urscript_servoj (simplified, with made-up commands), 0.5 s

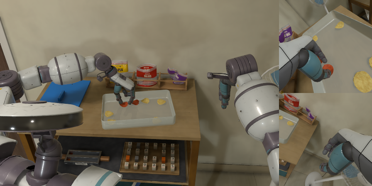R joints 141 73 -83 104 -93 75 -160, 740 -424 227, 0 0 -100, 98 20 0, 31, tips 22 32 153, 30 84 155, 6 83 154. L joints 127 39 -91 86 105 -60 -26, 835 80 33, -3 6 -100, -34 94 6, 13, tips 21 -35 153, 23 -82 155, 8 -54 93. Torso joints 282. Camera -256 -485 947, 75 33 -58, 38 -93 -4
right: servoj([2.4607, 1.2813, -1.4514, 1.8117, -1.6209, 1.3030, -2.7882])
right: rq_move(189)
right: set_thumb([0.022, 0.032, 0.153])
right: set_index([0.030, 0.084, 0.155])
right: set_middle([0.006, 0.083, 0.154])
left: servoj([2.2252, 0.6755, -1.5824, 1.4996, 1.8413, -1.0466, -0.4605])
left: rq_move(228)
left: set_thumb([0.021, -0.035, 0.153])
left: set_index([0.023, -0.082, 0.155])
left: set_middle([0.008, -0.054, 0.093])
set_torso([0.282])

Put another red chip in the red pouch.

right: servoj([2.4587, 1.2812, -1.4526, 1.8111, -1.6211, 1.3008, -2.7886])
right: set_thumb([0.022, 0.033, 0.153])
left: servoj([2.2247, 0.6720, -1.6026, 1.4973, 1.8429, -1.0310, -0.4635])
left: rq_move(229)
left: set_index([0.023, -0.081, 0.155])
set_torso([0.283])
